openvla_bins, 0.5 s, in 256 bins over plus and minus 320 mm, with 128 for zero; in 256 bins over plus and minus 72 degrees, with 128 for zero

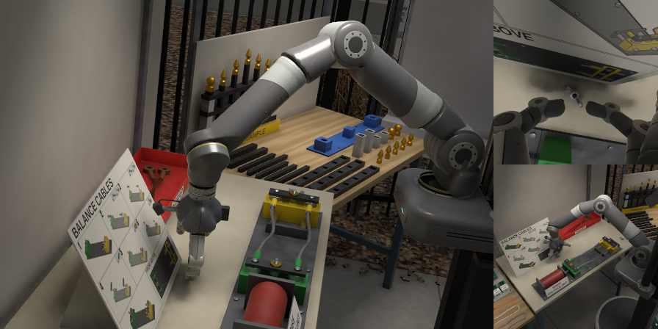R -121 223 1731, -13 90 42, -7 -43 90, 30, tips 0 -28 158, 30 124 157, 0 25 160, -30 124 157. Camera 1751, 13 -92 -38

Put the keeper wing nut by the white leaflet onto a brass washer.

126 138 133 128 129 128 28 128 130 128 128 128 128 128 125 128 128 128 128
